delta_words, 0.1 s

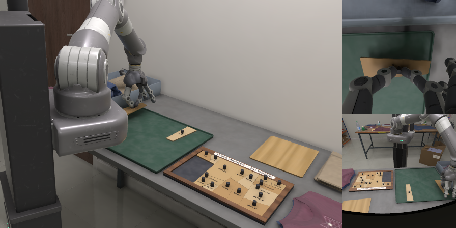R -133 642 1571, 2 100 2, 67 -3 74, 7, tips 0 -16 175, 30 105 171, 0 14 178, -30 104 172. Base. Camera 713, 3 40 92, 100 -8 0

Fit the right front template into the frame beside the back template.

R right 26 up 4 near 42 tipaway 0 close 7t500511496i500493504m500482492r500495503 B500500500
